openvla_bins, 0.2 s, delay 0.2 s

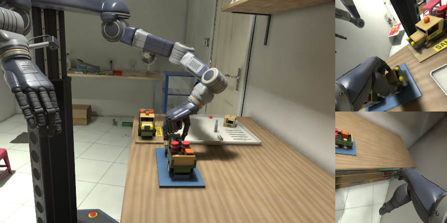R -281 24 545, -6 96 27, 80 21 -57, 96, tips 15 -12 123, 21 106 124, 4 106 125, -13 107 122, -28 104 102. L 26 90 863, -7 96 27, 99 3 15, 23, tips 14 -21 124, 14 -73 125, 7 -45 63, -10 -43 56, -22 -42 51. Base. Camera 387, 6 -96 -27

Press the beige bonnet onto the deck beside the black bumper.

128 128 128 128 128 128 255 128 128 128 128 128 128 128 128 128 128 128 128 128 128 128 127 133 129 128 128 128 20 130 127 128 128 127 129 128 128 128 128 128 128 128 128 128 128 128 128
